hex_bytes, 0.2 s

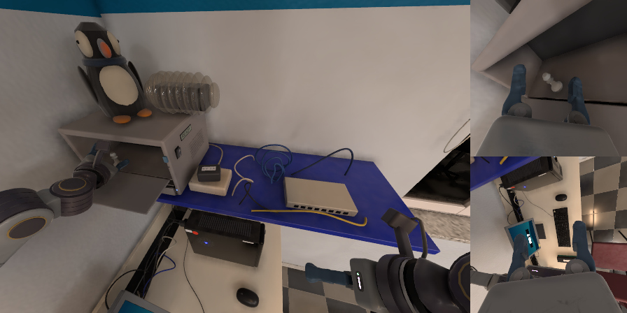R 162 306 73, -22 92 33, 95 28 -14, 72. L -376 292 375, -23 15 96, 65 76 4, 68. Base. Camera 1010, 0 62 79, 100 0 0

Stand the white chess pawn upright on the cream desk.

8008008008008008000007D17EC7F67A870054E0EE800800800
